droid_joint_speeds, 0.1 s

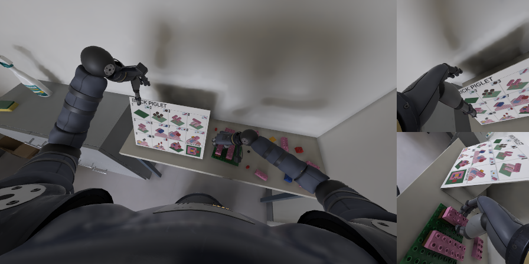R joints 25 36 -56 96 52 -47 -35, 456 -91 815, 15 -5 -99, 27 96 0, 27, tips 15 26 124, 23 68 125, 6 68 125, -11 43 56, -22 42 51. L joints 35 42 -17 117 40 -98 31, 535 282 1110, 0 0 -100, -100 0 0, 96, tips 15 12 123, 21 -106 124, 4 -106 125, -13 -107 122, -28 -104 102. Torso joints 811. Base. Camera 118 6 1507, 52 5 -85, 9 -100 0

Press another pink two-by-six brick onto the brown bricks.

[-0.02, -0.01, -0.01, -0.05, 0.00, 0.04, -0.03, 0.88, 0.000, 0.000, 0.000, 0.000, 0.000, 0.000, 0.000, 0.000, 0.000, 0.000, 0.000, 0.000, 0.000, 0.000, 0.000, 0.00, 0.00, 0.00, 0.00, 0.00, 0.00, 0.00, 0.00, 0.000, 0.000, 0.000, 0.000, 0.000, 0.000, 0.000, 0.000, 0.000, 0.000, 0.000, 0.000, 0.000, 0.000, 0.000, 0.000, 0.000, 0.000, 0.00]
